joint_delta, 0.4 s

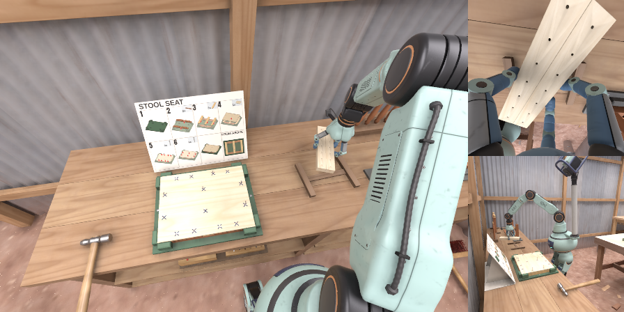R joints 29 44 90 4 42 81, 478 -272 896, -1 0 -100, -40 -92 0, 57, tips 0 -54 147, 19 20 143, -19 20 143. Torso joints 309. Base. Head -10 54. Camera 41 198 1552, 58 -10 -81, -17 -99 0

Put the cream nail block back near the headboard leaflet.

R494551388493556740485t500526496i494486495m507487495
